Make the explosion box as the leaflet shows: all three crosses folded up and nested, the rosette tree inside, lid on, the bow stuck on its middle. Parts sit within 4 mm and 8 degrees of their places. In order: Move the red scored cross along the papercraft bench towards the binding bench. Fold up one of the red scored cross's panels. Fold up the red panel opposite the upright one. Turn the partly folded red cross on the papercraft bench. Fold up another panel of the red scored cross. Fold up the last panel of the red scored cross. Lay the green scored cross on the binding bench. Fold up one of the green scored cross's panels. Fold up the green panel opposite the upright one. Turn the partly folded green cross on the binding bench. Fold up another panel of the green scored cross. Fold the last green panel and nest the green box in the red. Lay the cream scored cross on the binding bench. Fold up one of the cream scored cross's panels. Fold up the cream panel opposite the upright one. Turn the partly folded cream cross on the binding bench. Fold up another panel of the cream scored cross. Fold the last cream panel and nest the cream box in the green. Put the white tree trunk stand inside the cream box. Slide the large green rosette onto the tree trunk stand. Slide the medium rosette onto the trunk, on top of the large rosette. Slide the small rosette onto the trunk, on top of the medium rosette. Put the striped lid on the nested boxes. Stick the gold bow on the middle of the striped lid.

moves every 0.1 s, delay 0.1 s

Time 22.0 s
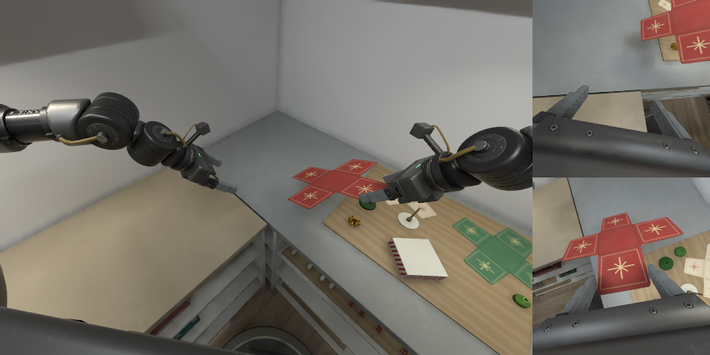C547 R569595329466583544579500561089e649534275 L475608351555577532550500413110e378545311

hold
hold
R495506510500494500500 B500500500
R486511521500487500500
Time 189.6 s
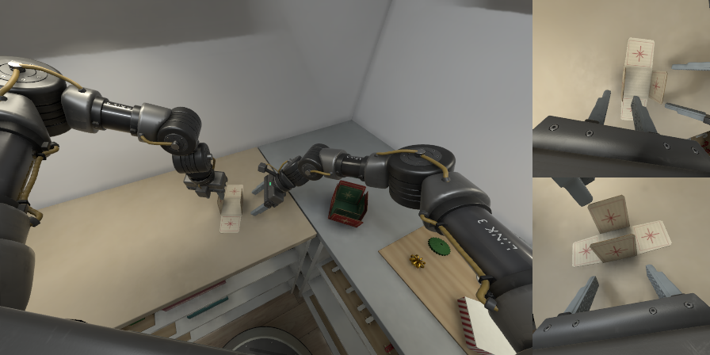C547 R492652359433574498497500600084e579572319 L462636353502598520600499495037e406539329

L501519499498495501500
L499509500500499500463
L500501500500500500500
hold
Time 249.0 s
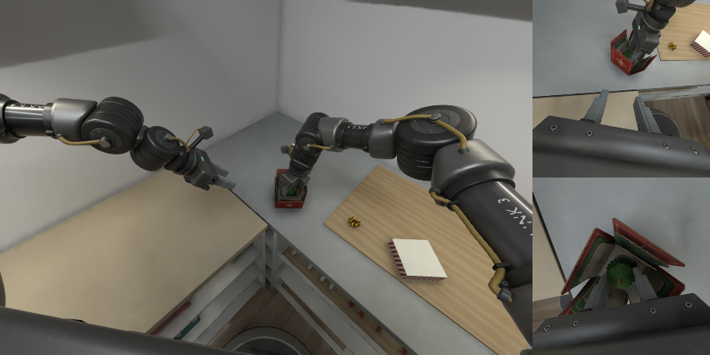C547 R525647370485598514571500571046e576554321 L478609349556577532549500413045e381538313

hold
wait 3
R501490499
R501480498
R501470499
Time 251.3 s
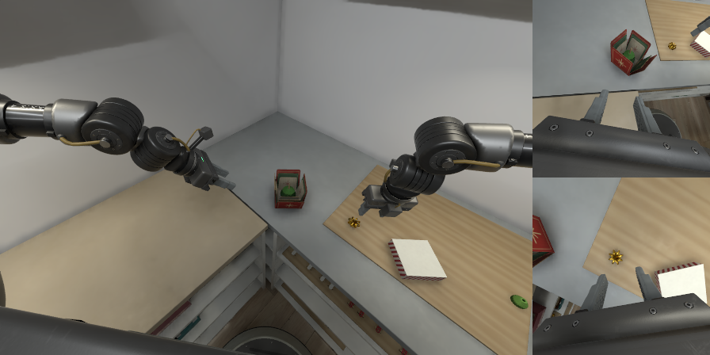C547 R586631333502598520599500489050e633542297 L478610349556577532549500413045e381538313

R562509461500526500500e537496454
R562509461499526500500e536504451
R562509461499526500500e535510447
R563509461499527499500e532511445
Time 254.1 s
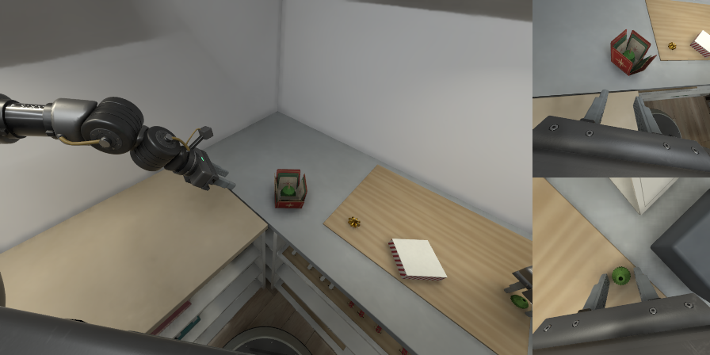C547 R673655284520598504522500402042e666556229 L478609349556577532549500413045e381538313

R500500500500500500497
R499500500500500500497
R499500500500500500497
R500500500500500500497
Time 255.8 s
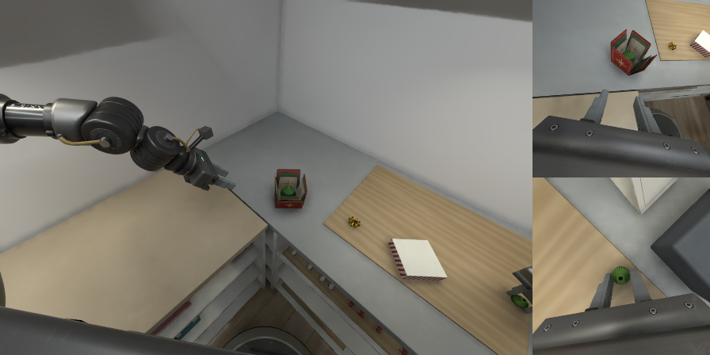C547 R673655284520598505522501402030e666556229 L478609349556577532549500413045e381538313

R498487501
R486474508500495500500
R472465516500488500500
R456469526500480500500
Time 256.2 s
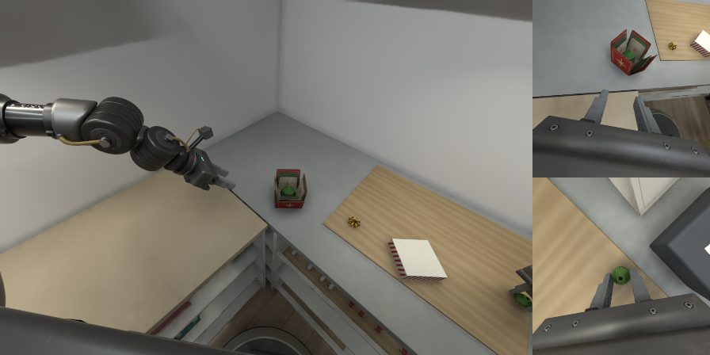C547 R671651285520598505523501403030e666555228 L478609349556577532549500413045e381538313

R445480533499476500500
R439490536499473500500e495488548
R438491537499473500500
R440491535500473500500
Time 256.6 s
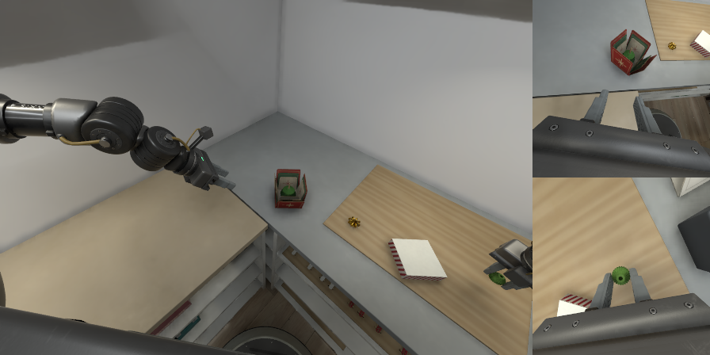C547 R652641296518598511551500414030e666552239 L478609349556577532549500413045e381538313

R438491536500473500500
R438491536500473500500
R438491536500473501500e477488557
R438491536500473501500e473487556
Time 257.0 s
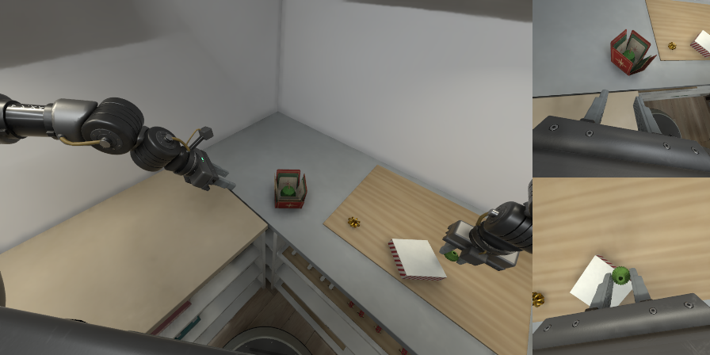C547 R629638309514598516578499437030e660549260 L478610349556577532549500413045e381538313

R439491535500473501500e469488554
R439490535500473500500
R439490536500473500500
R439490536500473501500
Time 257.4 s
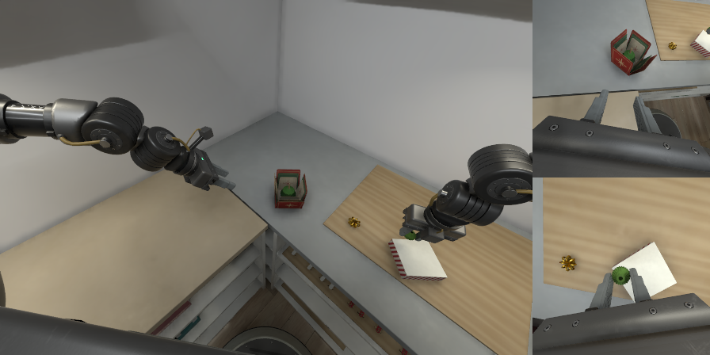C547 R605635322507598519595500468030e648544281 L478609349556577532549500413045e381538313

R438491536500473501500
R439491535501473501500e458494539
R439491535501473500500e455492537
R440491535501474500500e455492533
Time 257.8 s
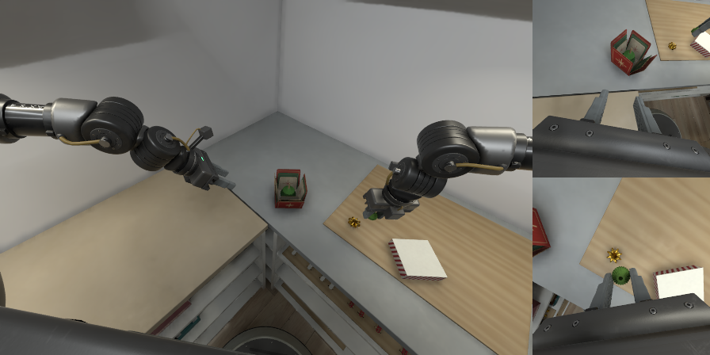C547 R581631336499598520600500504030e632542297 L478609349556577532549500413045e381538313

R439491535500474500500e452494531
R439490536500473501500e450494528
R439491536500473501500
R439491536501473501500
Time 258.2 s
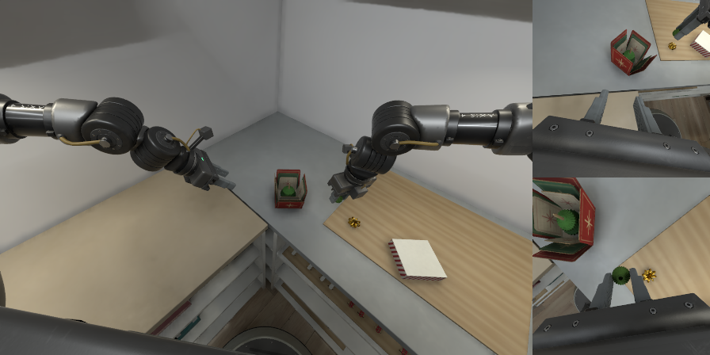C547 R557628349492598519592500539030e613539310 L478610349556577532549500413045e381538313

R441493533501475500500
R454500526501480500500
R470508517500487500500
R487509508
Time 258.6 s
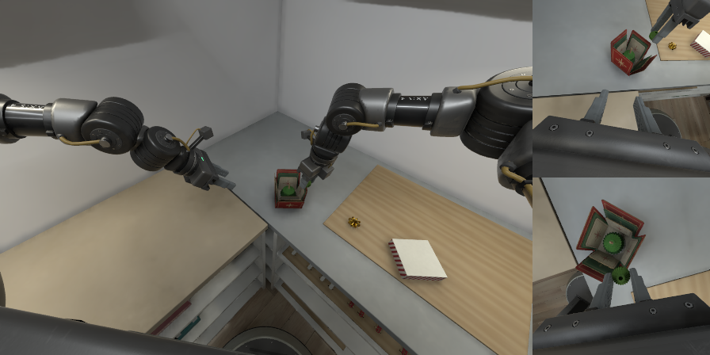C547 R535626361486598515574500567030e592538317 L478609349556577532549500413045e381538313

R497504503501498500500
hold
hold
hold
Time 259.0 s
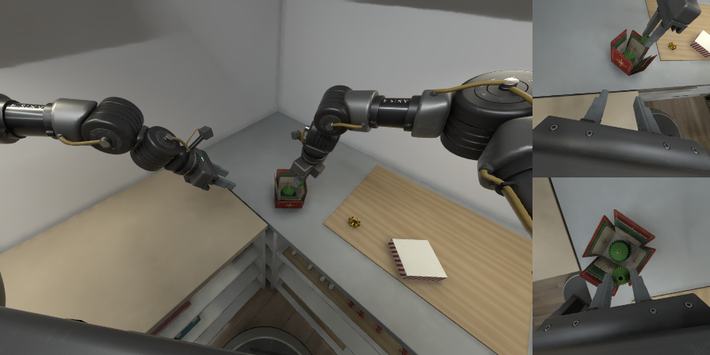C547 R531628363485598515570500571030e588540318 L478609349556577532549500413045e381538313

hold
R491504510
R483508519
R480514519
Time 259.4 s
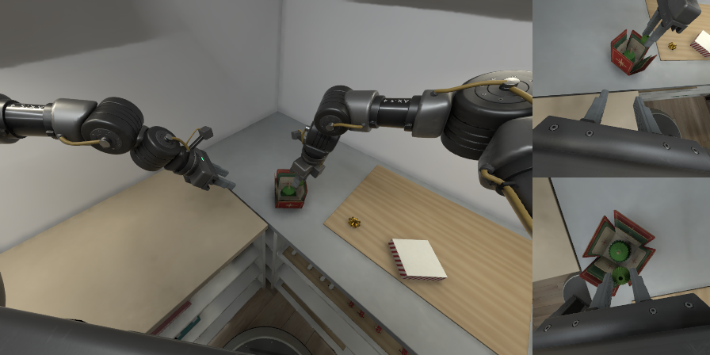C547 R531628364485598515571500571030e587540318 L478609349556577532549500413045e381538313

R486517513
R493516506
R499511502
R501507500
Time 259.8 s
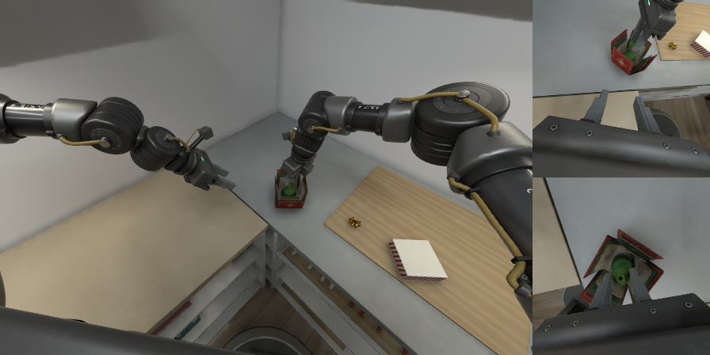C547 R525634370486598514571500571030e578545320 L478610349556577532549500413045e381538312

R501506500
R500507500
R500507500
R500505500
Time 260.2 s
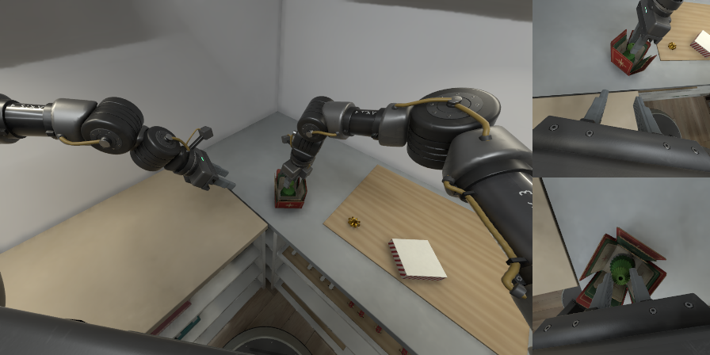C547 R525637370486598515571500571030e577547320 L478609349556577532549500413045e381538313

hold
hold
hold
R500506500
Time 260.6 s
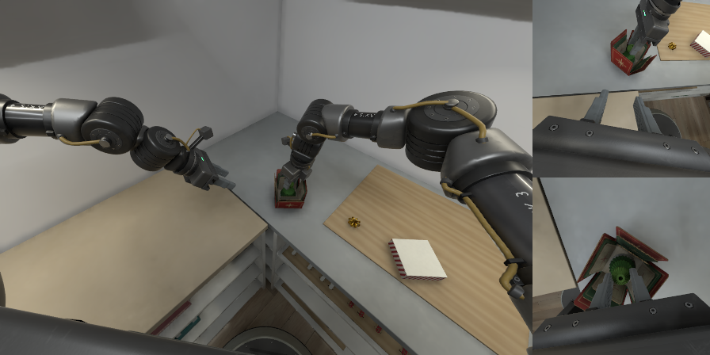C547 R525638370485598515571500571030e577548320 L478609349556577532549500413045e381538313

R500512500
R500514500
R500509500500500500509
hold
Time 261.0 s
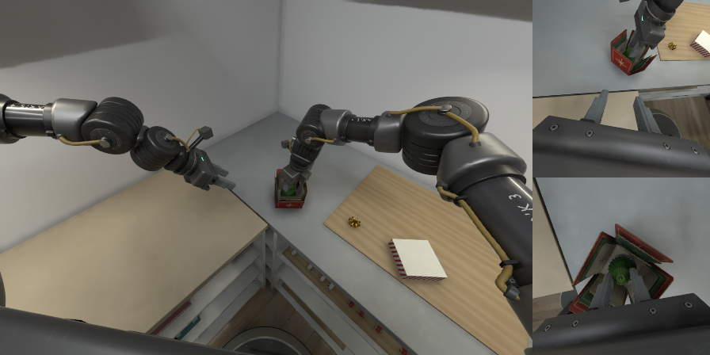C547 R525642370486598515571500571030e577550320 L478609349556577532549500413045e381538313

hold
R500500500
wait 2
R501490499
R501479498
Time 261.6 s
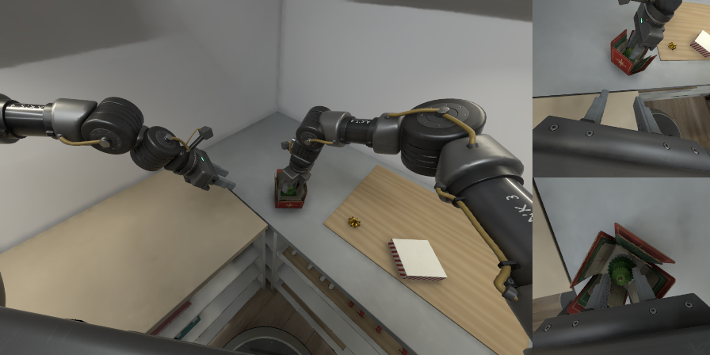C547 R525643370486598515571500571039e577551321 L478609349556577532549500413045e381538313

R501466499
R503461497500501501506
R514461490500503501500
R528468480500507501514
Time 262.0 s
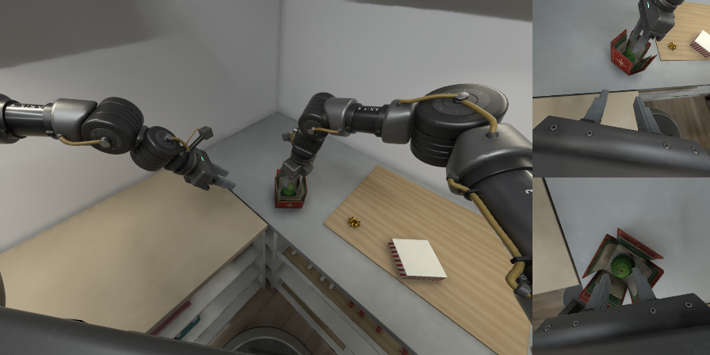C547 R525632370485598515571500571039e579544320 L478609349556577532549500413045e381538313

R542484470501511501500e554485487
R552500463501514501509e562496483
R556511459501514501500e565504479
R557513459502515502509e563507475
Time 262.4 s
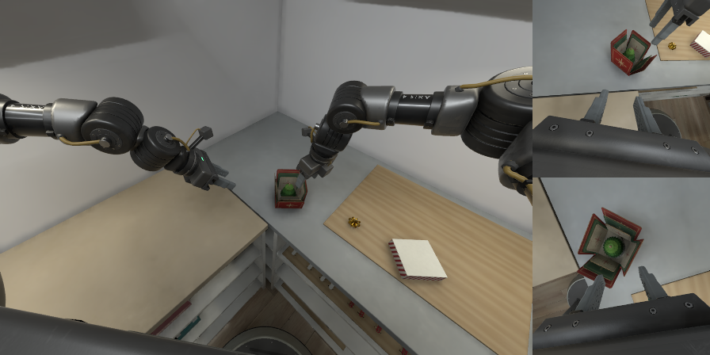C547 R539624360486597518579500561062e598538316 L478609349556577532549500413045e381538313

R556513459502515501500
R556513459502515501508
R556512459502515501500
R556513459502515501509
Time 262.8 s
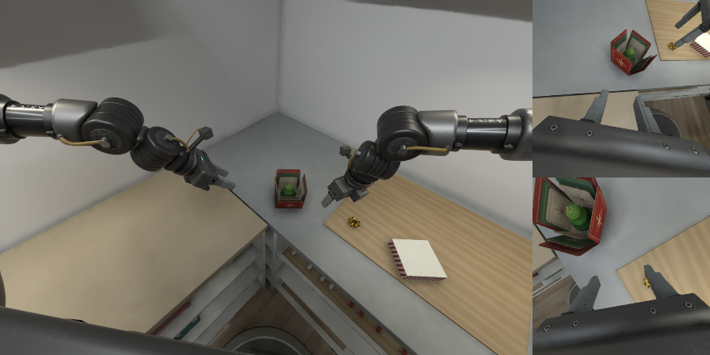C547 R561629345489596524590500544079e621541305 L478610349556577532549500413045e381538313

R556513459502515501500
R556513459501515501509e547510453
R556512459502515500500e545509448
R556511459502514500508e542510443
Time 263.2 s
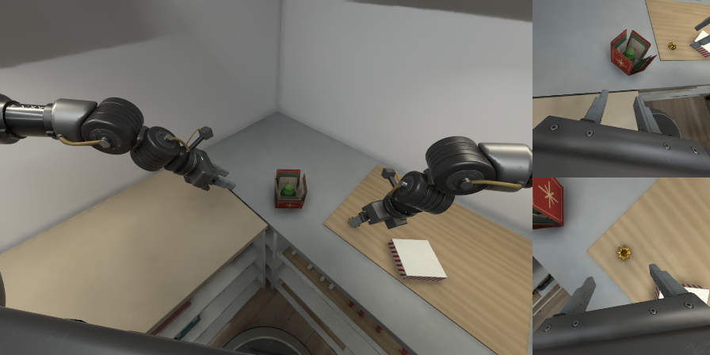C547 R583634329492595529597500525097e642546289 L478610349556577532549500413045e381538313

R556512459502514500500e539513439
R554512461502514500505e534512437
R545510467502512500500
R534507475501509500500
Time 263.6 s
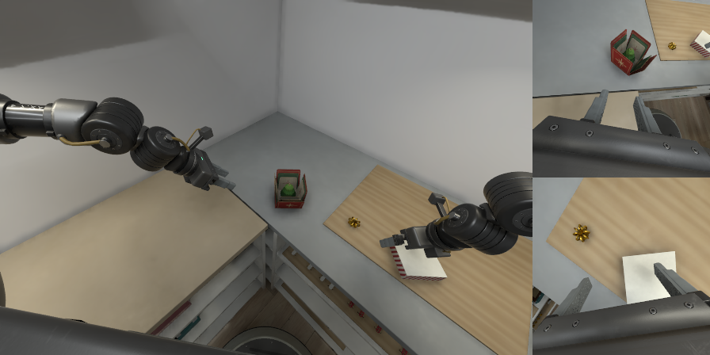C547 R605638314498594533600500506110e657550266 L478609349556577532549500413045e381538313

R519504486500505500500
R507502495500502499500
hold
hold
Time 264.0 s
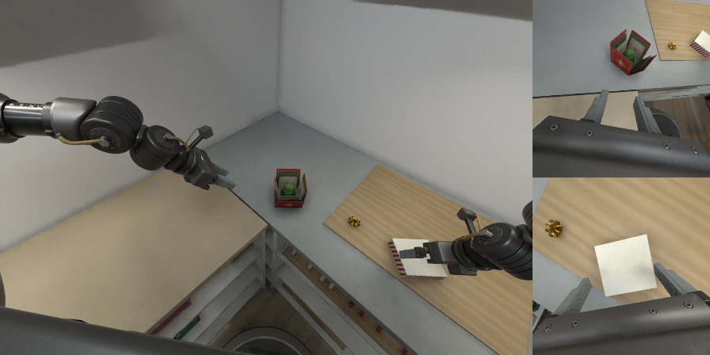C547 R614640308500594534600500498110e662552254 L478609349556577532549500413045e381537313

hold
R506508504500501507500
R511515509500501513500
R512518508500501512500
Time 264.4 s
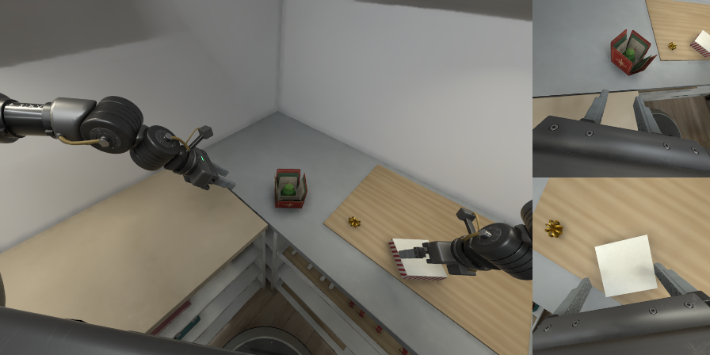C547 R614641308499594534600502498110e663552253 L478609349556577532549500413045e381537312

R506515504
R498509501
R494504500
R494501501501500498500
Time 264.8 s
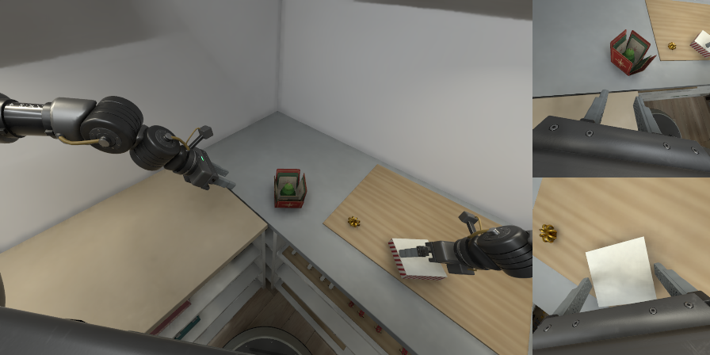C547 R617647310489594534599512497110e664556247 L478609349556577532549500413045e380537313

R497502500501500497500
R499504499500500494500
R500507499499500492500
R500511500499500492500
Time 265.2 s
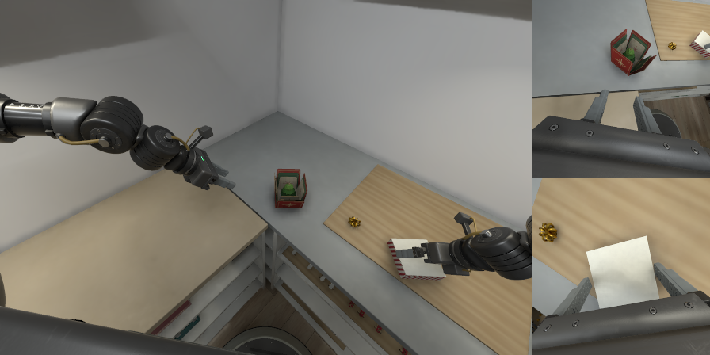C547 R615648310493594534600509497110e663556250 L478609349556577532549500413045e381537313

R500514501500500494500
R501511501
R501505500500500499496
hold
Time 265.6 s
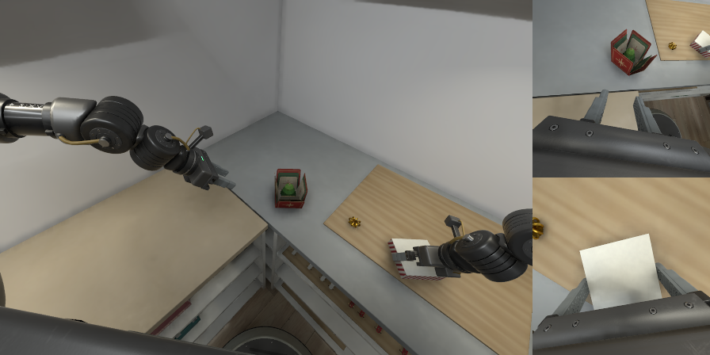C547 R616652310501594534600500497110e662558256 L478609349556577532549500413045e381537312

R499499499500500500496
R499500500
R500500500500500500496
hold
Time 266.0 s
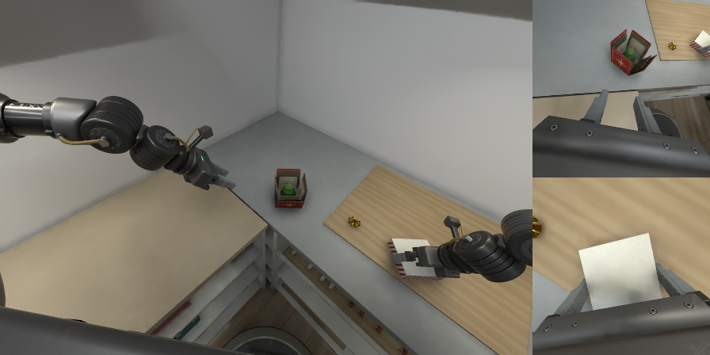C547 R615652310501594534600500497108e661558256 L478609349556577532549500413045e381537312

R500500500500500500496
R500500500500500500505
hold
hold
R500494500 L509507498501497498500
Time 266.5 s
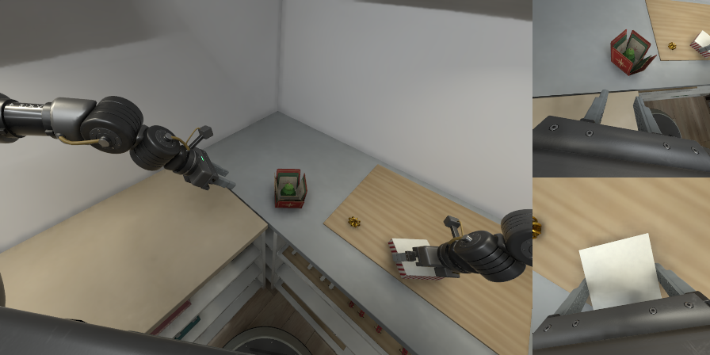C547 R616652310501594534600500497106e661558256 L478609349556577532549500413045e381537313

R498486501500499500500 L519516496503494495500
R488471509501493501500 L530526494504491493500
R475462519501486501500e494479517 L535530494506490491500
R459464532502478502500e489480532 L538533493507489491500
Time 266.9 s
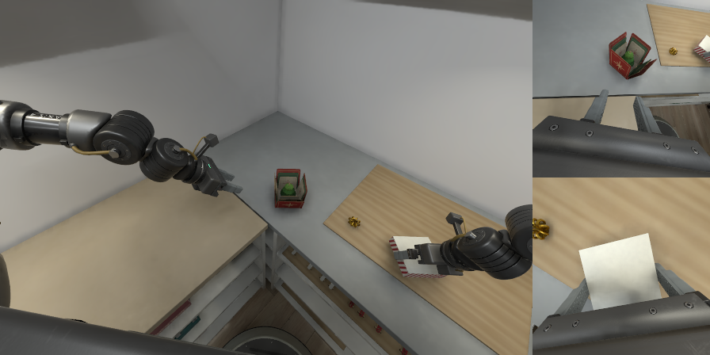C547 R614647311499594534600501500106e661556256 L484614348557573538555501416045e384543317

R449474539502473503500e484485539 L538534493507488491500
R443481543502470505500e481491542 L536537494507489491500
R444482543502470505500e478492542 L532538494506490492500
R443481543502470505500e474492544 L520535496505493495500
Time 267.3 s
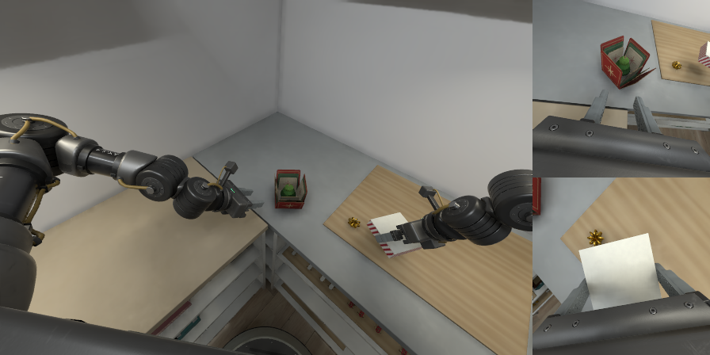C547 R596637324485593534595504532106e656550270 L498628345558562552566500425045e396563324

R442481543502470505500e470493545 L508528498
R442481543501470506500e466492545 L500516500
R443482543501470506500e461492545
R444482543500471506500 L500501500
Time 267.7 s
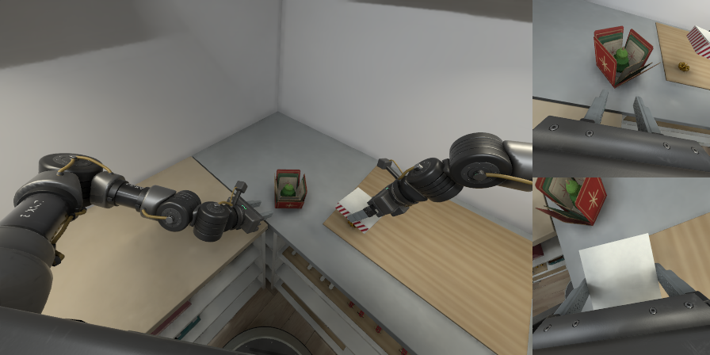C547 R574630341466591525574509567106e644547287 L504639344557558558571501429045e399583321

R444482543500471505500
R444482542499471505500
R445482541499471504500
R446483541498472504500
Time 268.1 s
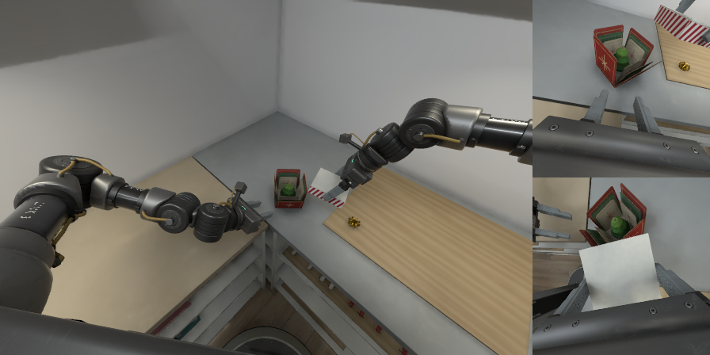C547 R552623357453588508541514590106e623544305 L503639344558557558571501429045e398583321

R448485540498473504500
R458491532498478503500
R469497524500484502500
R484501513500492501500
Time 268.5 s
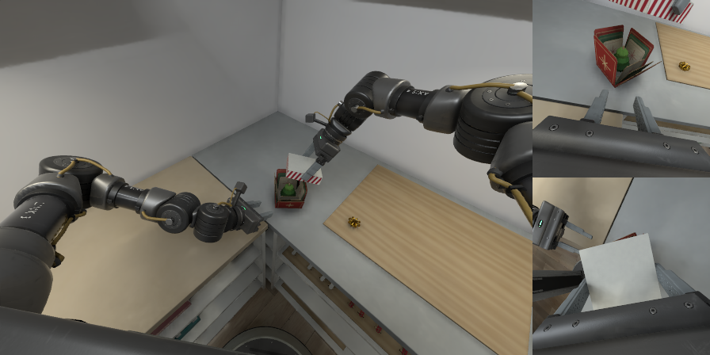C547 R532617371449585487506519598106e588541318 L504639344558557558571501429045e399583321

hold
hold
hold
hold
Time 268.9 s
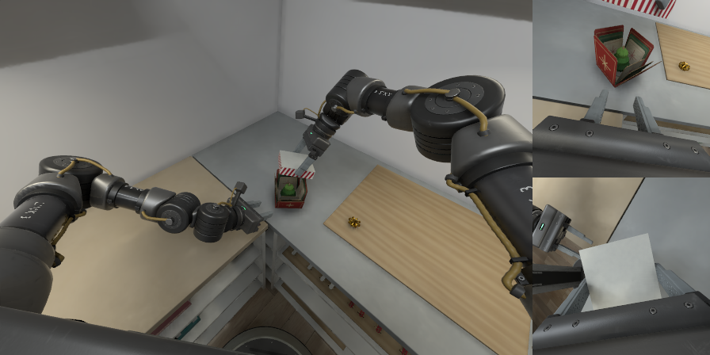C547 R528618374450585483499519598106e577543320 L503639344558557558571501429045e398583321

R501509502 L505500504
R503518503500501501500 L511499507
R503524503 L518499512499500500500
R503522502 L521499513
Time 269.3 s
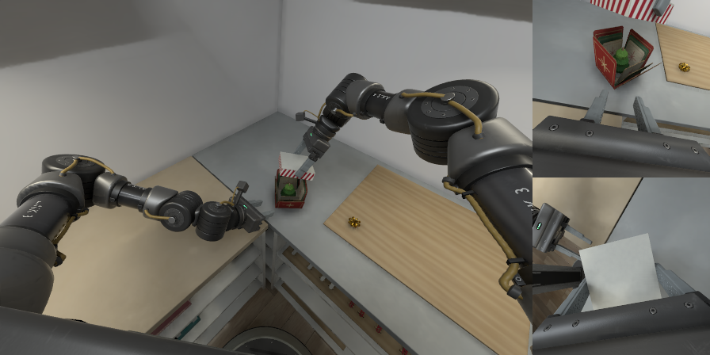C547 R529621375450585483499519598106e577545320 L506639346558557558571501429045e401582322

R500518500 L519499512
R499514499 L513499510500500499500
R496508496 L509499513
R494504493 L507499518e508493505
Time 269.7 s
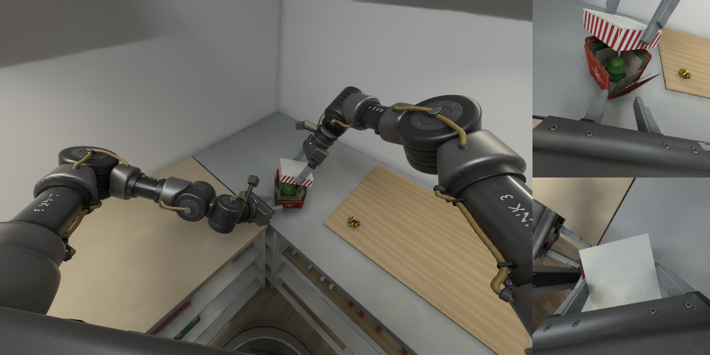C547 R529628375449584483499519598106e576551320 L512638350558558558571500429045e407581326

R492500492 L507500520e509490506
R493500492 L506501519e508492505
R494499493 L505503516e506498503
R495499494 L503503512
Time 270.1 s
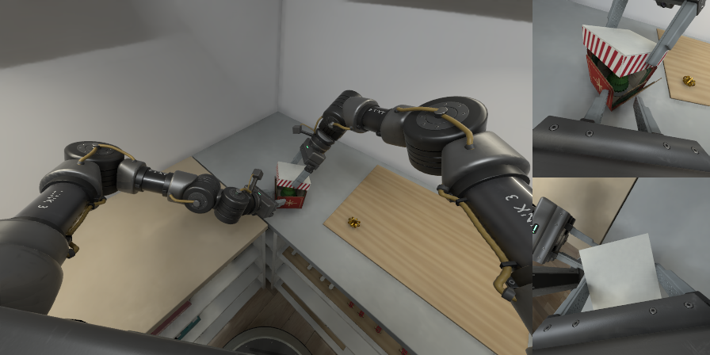C547 R526630372449584484500519598106e578550320 L514639358558557558571499429045e410578328

R496499496 L502503507
R498500497501500499500 L501503505
R499502498503500496500 L501504502
R499504498506500493500 L501504501
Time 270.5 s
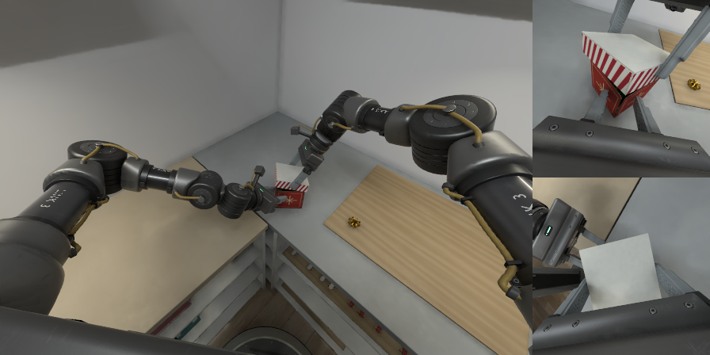C547 R525630371449585484500519598106e580550320 L516640361558557558571499429045e412579328

R499505499509500491500 L500504499
R500506499510500490500 L499504500
R501505499509500490500
R500505499508500491500 L500501500
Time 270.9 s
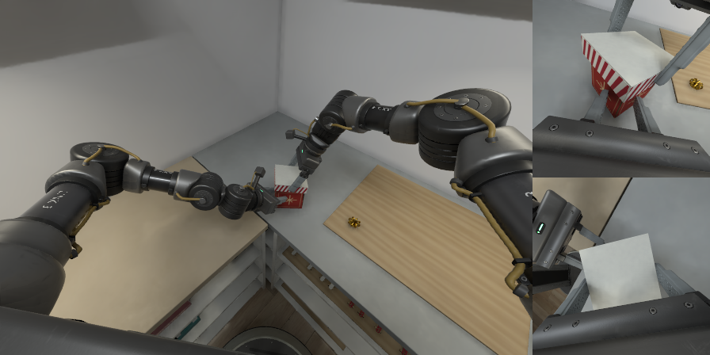C547 R525631370458591493501508600106e582547320 L516642362558557558571500429045e412580328

hold
R500501499502500498500
hold
hold
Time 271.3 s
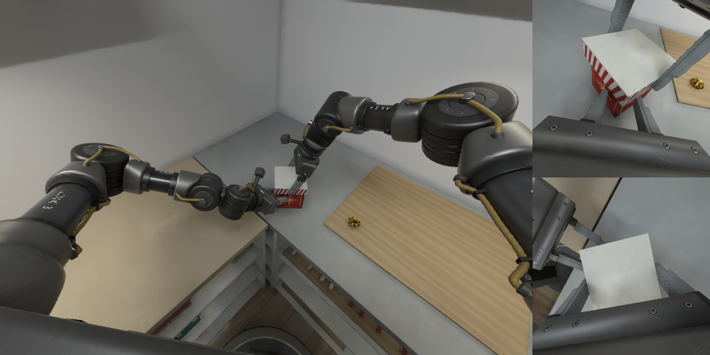C547 R525633370466594500501501600106e582545320 L516642362558557558571499429045e412580328

R500500500
hold
R499501500 L497501497
R499502500 L494502494
R499504500 L488503488
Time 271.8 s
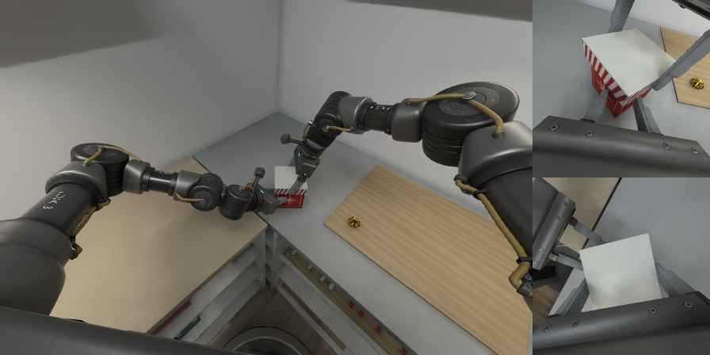C547 R525633370465594500501501600106e582545320 L515642361558557558571499429045e412580328

R499505500 L484502485
R500508500 L483500484
R500509500 L484498485
R500508500 L490497490
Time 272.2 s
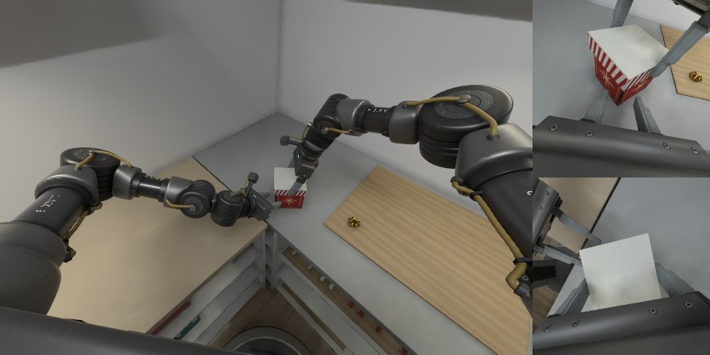C547 R524635370465594500501501600106e581546320 L510643356558557558571500429045e406581325

R500506500
hold
hold
R500500499500500500500
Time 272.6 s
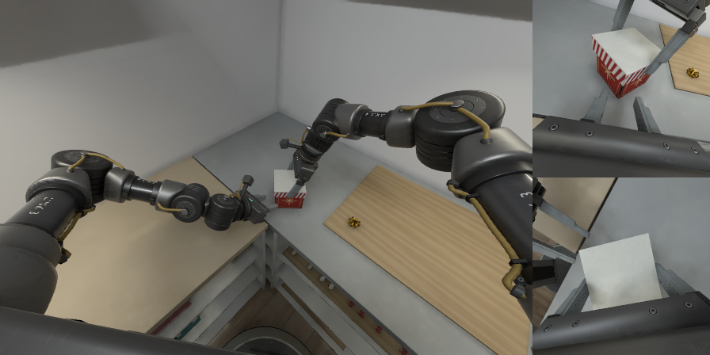C547 R524637370466594500501501600107e581548320 L508642354558557558571499429045e404582324

hold
hold
R500500500500500500510
hold
